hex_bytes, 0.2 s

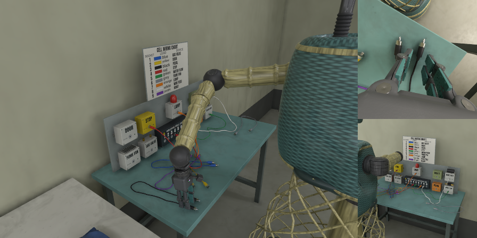R 8 742 787, 9 99 -5, -45 0 -89, 33. Base. Camera 775, -1 40 92, 100 3 0

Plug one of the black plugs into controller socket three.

7F480089C800800800B4A800800800
